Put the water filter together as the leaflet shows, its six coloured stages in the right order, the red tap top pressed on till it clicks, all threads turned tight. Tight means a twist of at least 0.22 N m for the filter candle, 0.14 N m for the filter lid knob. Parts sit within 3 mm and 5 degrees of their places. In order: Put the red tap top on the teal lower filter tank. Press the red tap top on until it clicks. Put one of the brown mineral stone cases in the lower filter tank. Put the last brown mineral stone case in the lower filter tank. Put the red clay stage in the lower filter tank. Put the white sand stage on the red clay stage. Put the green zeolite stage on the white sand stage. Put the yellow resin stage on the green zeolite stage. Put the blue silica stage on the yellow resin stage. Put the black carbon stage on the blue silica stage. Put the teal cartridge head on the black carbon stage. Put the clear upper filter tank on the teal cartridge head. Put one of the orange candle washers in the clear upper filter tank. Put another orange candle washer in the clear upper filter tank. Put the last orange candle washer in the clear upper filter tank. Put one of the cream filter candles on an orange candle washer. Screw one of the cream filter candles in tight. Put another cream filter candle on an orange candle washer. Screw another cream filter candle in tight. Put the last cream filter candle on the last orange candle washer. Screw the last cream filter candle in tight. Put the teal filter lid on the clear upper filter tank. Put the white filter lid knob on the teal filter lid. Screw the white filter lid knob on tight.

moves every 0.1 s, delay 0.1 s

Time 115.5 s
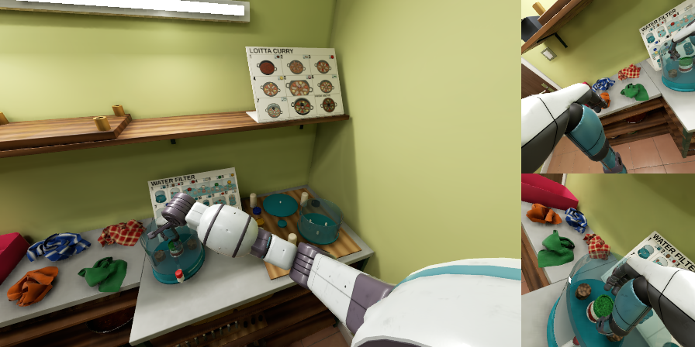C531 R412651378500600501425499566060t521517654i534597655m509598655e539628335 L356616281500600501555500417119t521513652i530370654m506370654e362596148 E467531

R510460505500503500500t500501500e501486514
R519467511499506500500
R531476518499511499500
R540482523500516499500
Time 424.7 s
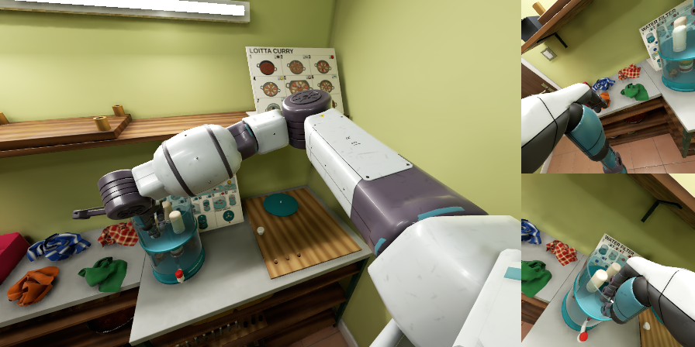C530 R418614355500600500475499597000t522546653i534565655m509566653e531530366 L356616281501600501555500417119t521513652i530370654m506370654e362596148 E467531

R503500502500497500500
R503500501500497500500
R503500501500497500500
R503500501500497500500
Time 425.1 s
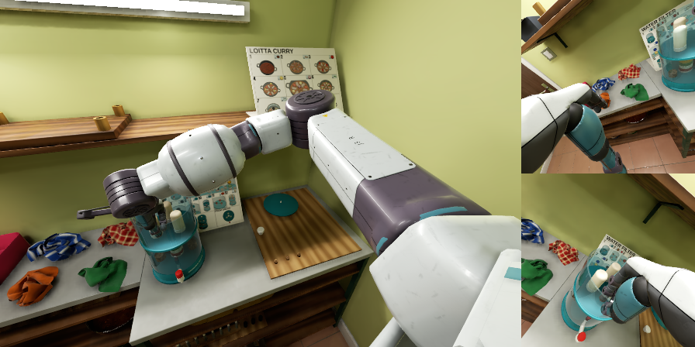C531 R419614356500600501471499596000t522546653i535565655m509566653e533530366 L356616281501600501555500417119t521513652i530370654m506370654e362596148 E467531

R503500501500497500500
R503500501500497500500
R503500501500496500500
R503500501500496500500
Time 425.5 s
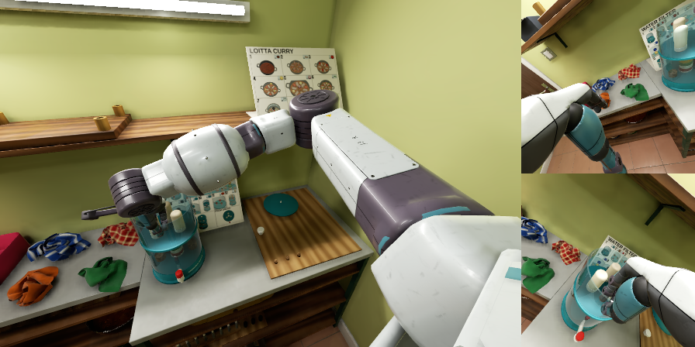C531 R420614356500600501467499594000t522546653i535565655m509566653e535530367 L356616281501600501555500417119t521513652i530370654m506370654e362596148 E467531

R503500501500497500500
R503500501500497500500
R503500501499497500500
R503500502499497500500
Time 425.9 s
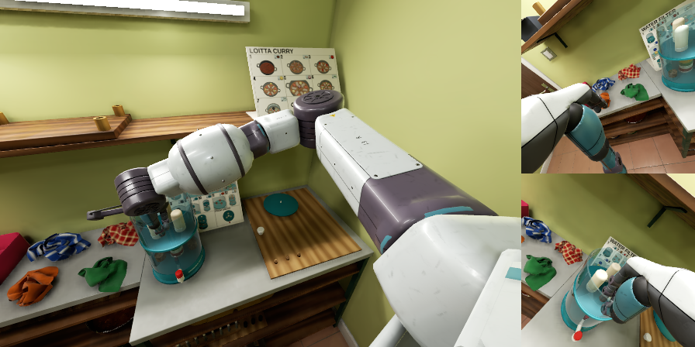C531 R421614357500600501462499593000t522546653i535565655m509566653e538530367 L356616281501600501555500417119t521513652i530370654m506370654e362596148 E467531

R503500502500497500500
R503500501500497500500t501518494i496489496
R503500501500497500500
Re503496500
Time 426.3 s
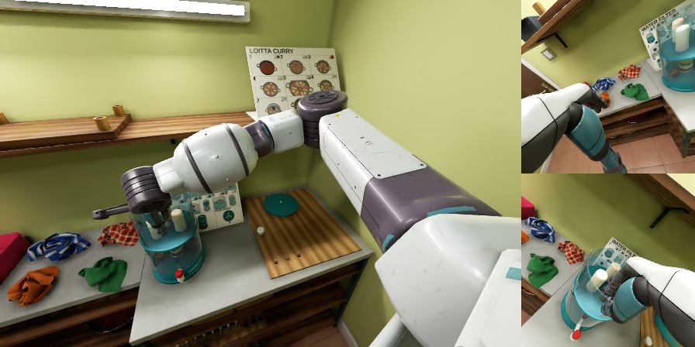C531 R422614357500600501458499591000t522546653i534565655m509566653e541530367 L356616281501600501555500417119t521513652i530370654m506370654e362596148 E467531

hold
R497500500500501500500
R495500499500502500500
R496500499500502500500
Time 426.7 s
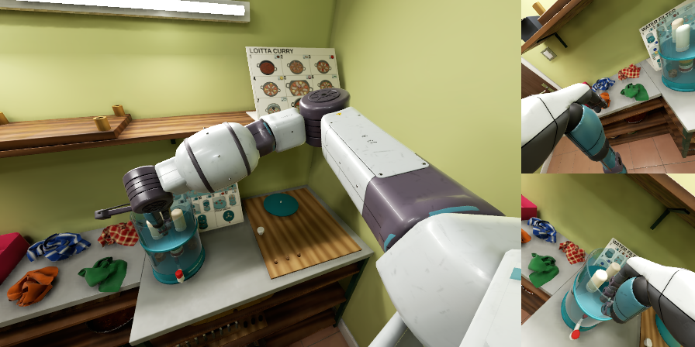C531 R422614357499600501459499591000t521546653i533565655m509566653e539529367 L356616281500600501555500417119t521513652i530370654m506370654e362596148 E467531

hold
hold
hold
hold
Rt501509497i499494498m500497499
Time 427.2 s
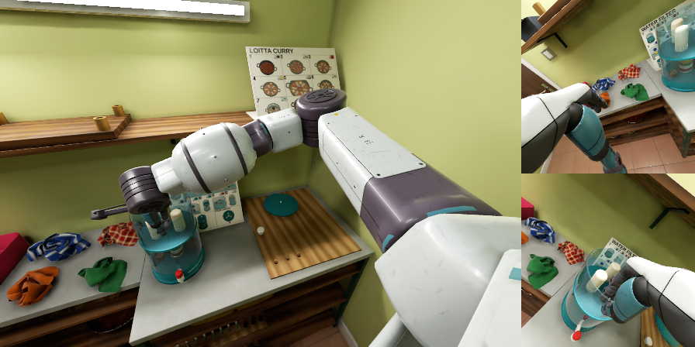C531 R421614357499600501460499592000t521546653i533565655m509566653e539529367 L356616281500600501555500417119t521513652i530370654m506370654e362596148 E467531

R499500500500499500500t499500500i500499500m500499500
Rt500499500i500501500m500501500
hold
Rt500500499i500501500m500502500
Rt500499500i500501500
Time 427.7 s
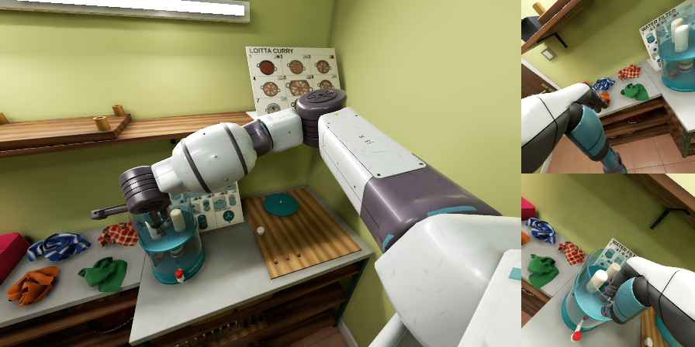C531 R421614357499600501459499591003t520544653i533567656m509567654e539529367 L356616281500600500555500417119t521513652i530370654m506370654e362596148 E467531

R500497499t501496500i500506500m500505500
R501493499t501491500i500513499m500509500
R502487501500501500500t501493500i500514500
R503483503t500497500i500507500m500506501
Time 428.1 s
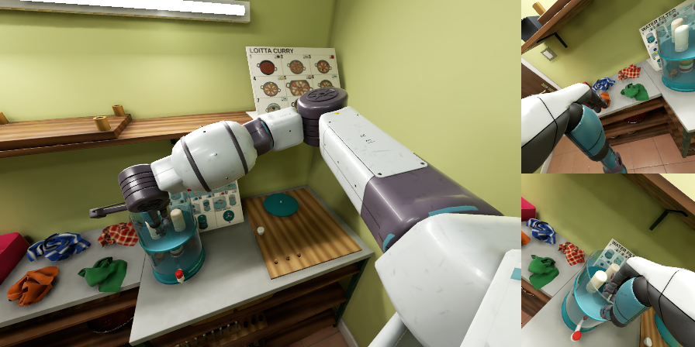C531 R421611357499600501460499591019t521537653i533578655m509576654e540528367 L356616281501600501555500417119t521513652i530370654m506370654e362596148 E467531

R506479506t500501500i500501500e510487498
R509478509500501500500e513486498
R508480510
R507488507
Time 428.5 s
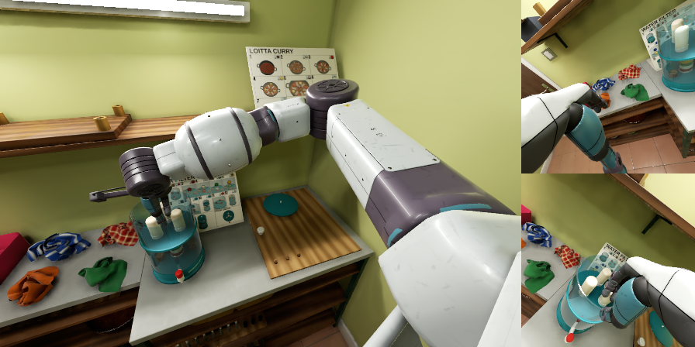C530 R424602360499600501461499592020t521538653i533579655m509578654e544523367 L355616281501600501555500417119t521513652i530370654m506370654e362597148 E467531

R503493504
hold
hold
hold
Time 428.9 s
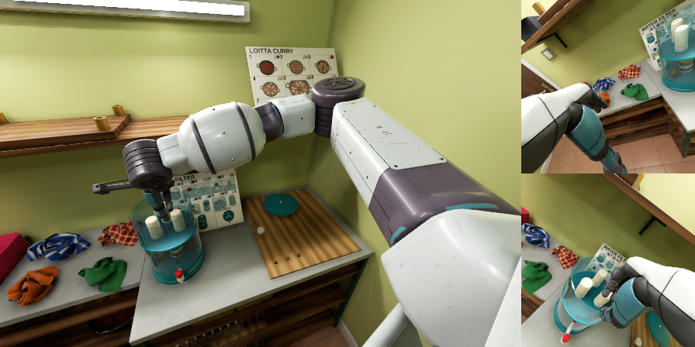C531 R425600361499600501461499592020t521538653i533579655m509578654e546522366 L356616281501600500555500417119t521513652i530370654m506370654e362597148 E467531

hold
Rt500495502i500507502m500496497
Rt499479503i497524503m499483483
R500500500t500466502i493538501m499475460
Rt501457497i490537497m499482448
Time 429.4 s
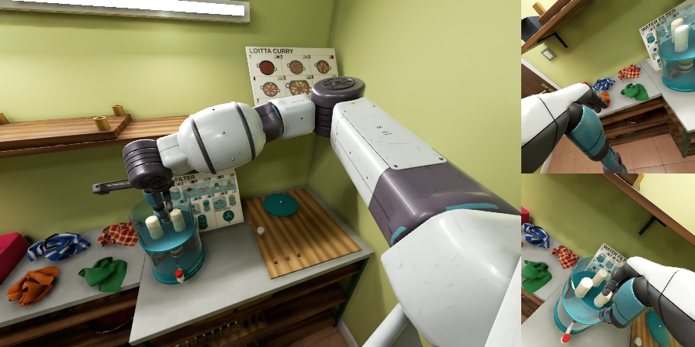C531 R425600361499600501461499592035t521525656i532595658m508566643e546522366 L356616281500600501555500417119t521513652i530370654m506370654e362596148 E467531

Rt501468496i493527495m501495460
Rt500481496i495514496m501501480
Rt500493498m501501493
hold
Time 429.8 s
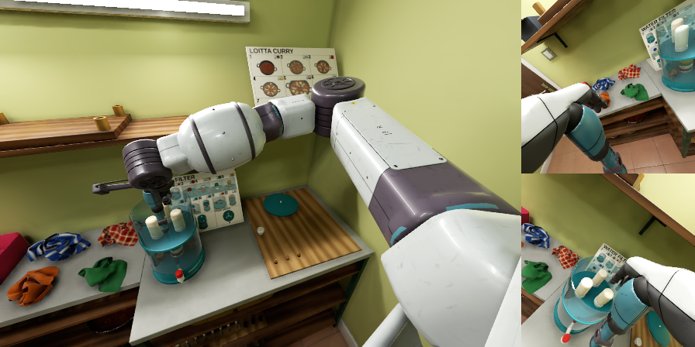C531 R425600361499600501461499592084t521487652i523629653m508554595e546522367 L356616281500600501555500417119t521513652i530370654m506370654e362596148 E467531

R501499501t500505501i499498500
R503492503500501500500t500509501i500496501
R506485506t500512501i500493501
R514488514500501500500t500511500i500494500
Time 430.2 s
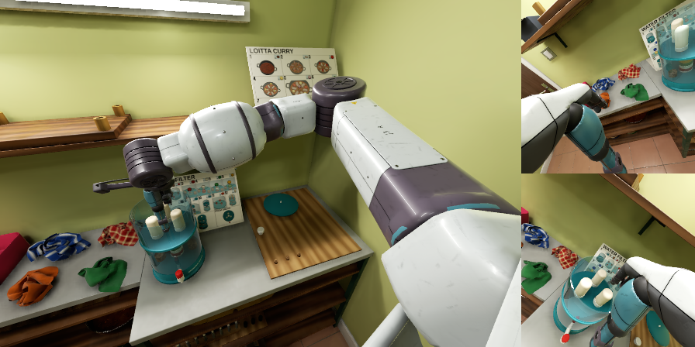C531 R426598362499600501462499592074t522493653i522622655m509554593e548521366 L356616281501600501555500417119t521513652i530370654m506370654e362596148 E467531

R523496523500502500500t500511500i500494499e525498499
R532507532501504500500t500511500i500494498e533504500
R538516538501505500500t500510500i500493499e538510499
R541524541501506500500t500510495i499492500e539516499
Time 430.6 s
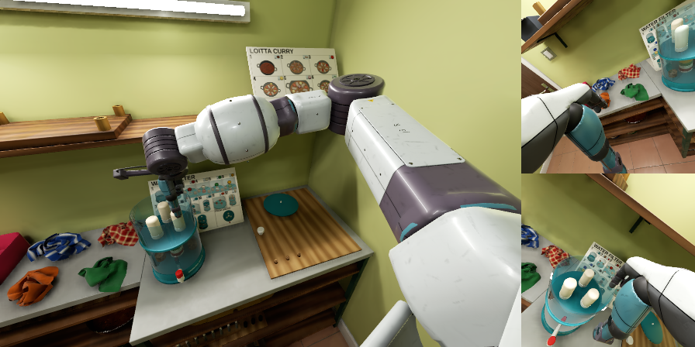C530 R437598373499600502465498594056t522507653i522612655m509554593e562523366 L356616281501600501555500417119t521513652i530370654m506370654e362596148 E467531

R542526542501507501500t501511487i499490496e538516497
R542530542501507501500t502510484i501490491e536518496
R542529542502507500500t502506487i503490485e533517495
R541531541502507500500t501506492i503491485e529517495
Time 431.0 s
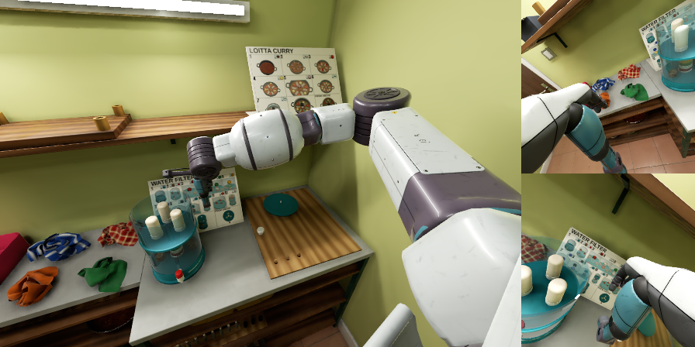C531 R455610392499600503475497597035t523521639i522599648m509554593e578531365 L355616281500600501555500417119t521513652i530370654m506370654e362596148 E467531

R541532540501508500500t500508496i502491490e526517495
R540531540501508500500t500510498i501491496e524516495
R540531541502508500500t500508499i501490499e521515495
R540532540502508500500i501495500e518515495
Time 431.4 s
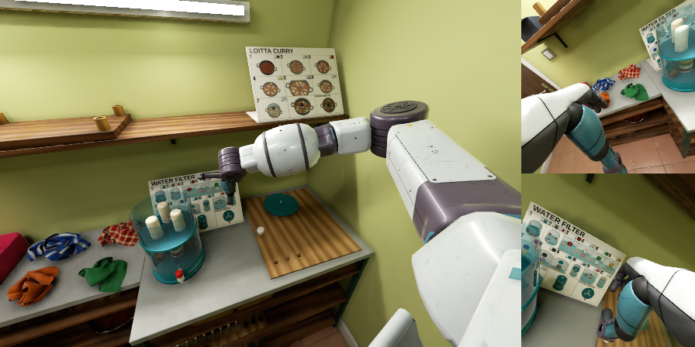C531 R473623410499600504486496599019t524531634i525587635m509554593e588538362 L356616281500600501555500417119t521513652i530370654m506370654e362596148 E467531

R540530540502508500500t500501500i500495500e516514495
R541531540502508500500i500497500e513513495
R540533540502508500500t500501500e509514497
R539531540502507500500t500503500e508513497
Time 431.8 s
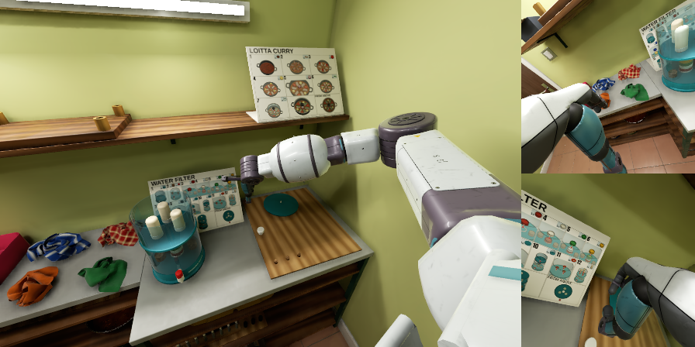C531 R491637428500600506498494600013t524533634i526581635m509554593e594543361 L356616281500600501555500417119t521513652i530370654m506370654e362596148 E467531

R540533539502507500500t500501499i500498499e505514498
R540530541502507500500t501503498i501495498m500500497e503513499
R540531540502507500500t500501500i500499500m500501500e499514500
R539532540502506500500t500502500i500499500m499500500e496515501
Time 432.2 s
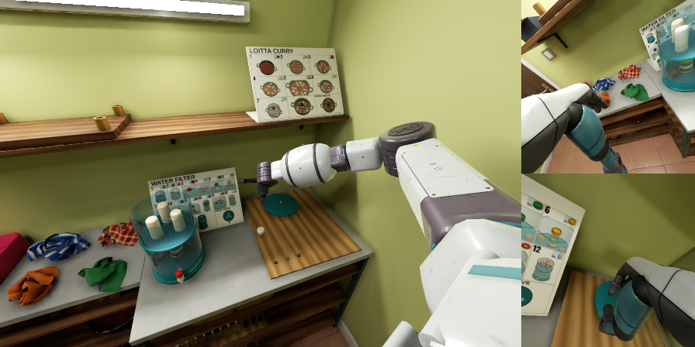C531 R509651446501600508509492599009t524536632i526577634m509554591e595549360 L356616281500600501555500417119t521513652i530370654m506370654e362596148 E467531

R538529540502506500500t500500501i500503501m500500502e493514502
R535529536502505500500e491515503
R530525531502504500500e491515502
R522517524e492511502
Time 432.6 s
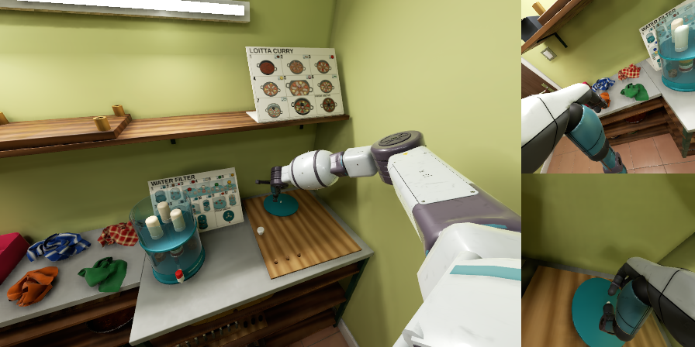C531 R525664463502600509517491598010t524537633i526580635m509554593e591556361 L356616281500600500555500417119t521513652i530370654m506370654e362596148 E467531

R515511516501502500500
R507506507
R501501502
hold
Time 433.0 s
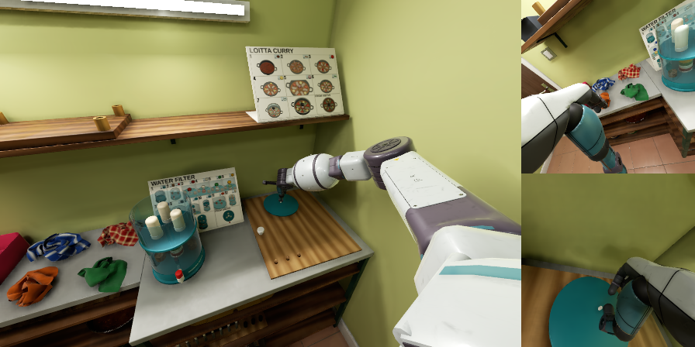C531 R531668469502600510519490598010t524537633i526580635m509554593e590558361 L356616281500600501555500417119t521513652i530370654m506370654e362596148 E467531

hold
hold
hold
R500510500
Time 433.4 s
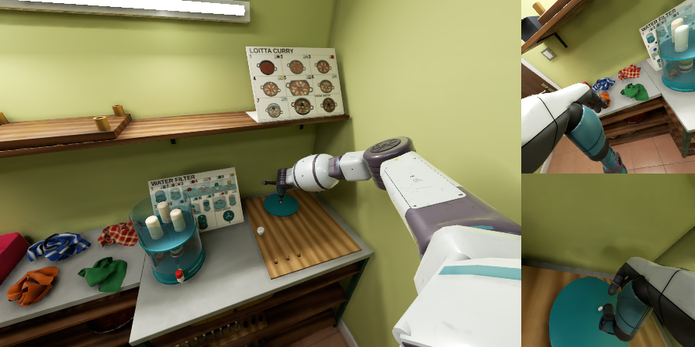C531 R531668469502599510519490598010t524537633i526580635m509554593e589558362 L356616281500600501555500417119t521513652i530370654m506370654e362596148 E467531

R501519499
R501520499
R500514500
R500511501
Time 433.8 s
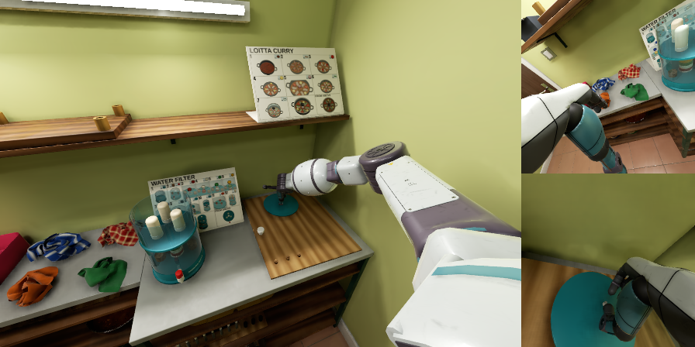C531 R531675468502600510519490598010t524537633i526580635m509554593e587562362 L356616281500600501555500417119t521513652i530370654m506370654e362596148 E467531

R501512500
R500511499e494504501
R499510500e494503501
R499506500
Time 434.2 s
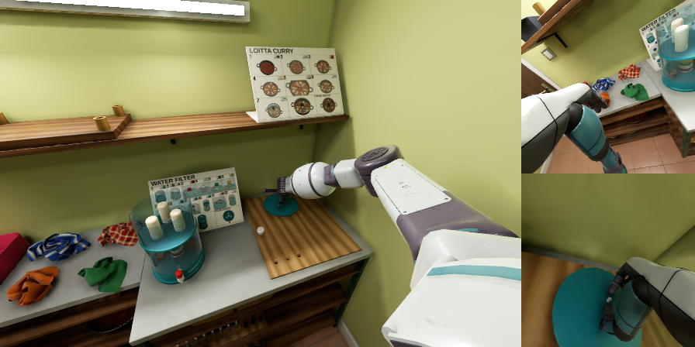C531 R531680469502599510519490598010t524537633i526580635m509554593e585564362 L356616281500600501555500417119t521513652i530370654m506370654e362596148 E467531

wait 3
Rt500498502
hold
Rt500497502
Rt500497502
Rt500499502i500498500
Rt500503501i500495500
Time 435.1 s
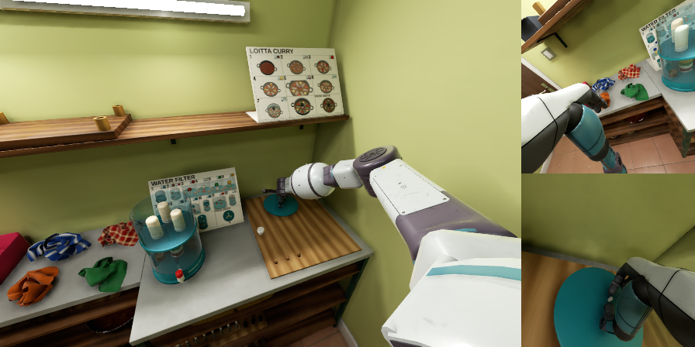C530 R531680469502600510519490598009t524538632i526580635m509554593e585564363 L356616281501600501555500417119t521513652i530370654m506370654e362596148 E467531

hold
Rt500503501i500495500
Rt500502501i500499500
Rt500502501
Rt500502501i500501500
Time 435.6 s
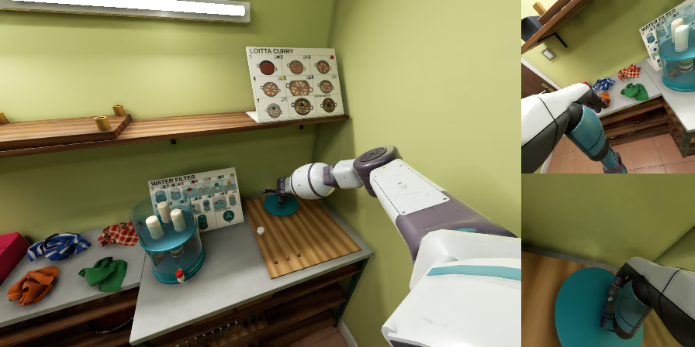C530 R531680469502600510519490598002t524543633i526576636m509554593e585564363 L356616281501600501555500417119t521513652i530370654m506370654e362596148 E467531

Rt500503501
Rt500503501
Rt500503501
Rt500503501
hold
Rt500502501
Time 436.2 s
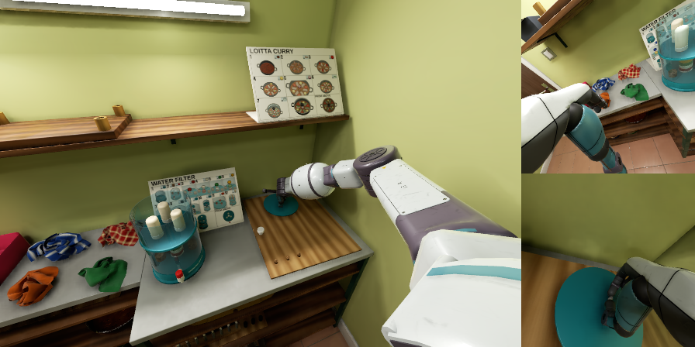C530 R531680469502599510519490598000t524547633i527576636m509554593e585564363 L356616281501600501555500417119t521513652i530370654m506370654e362596148 E467531

Rt500502501
Rt500502501
Rt500502501
Rt500503501
Rt501502498i501495498m500500498
R501504501500499500500t502507495i502489495m500499496
Rt502511493i503485493
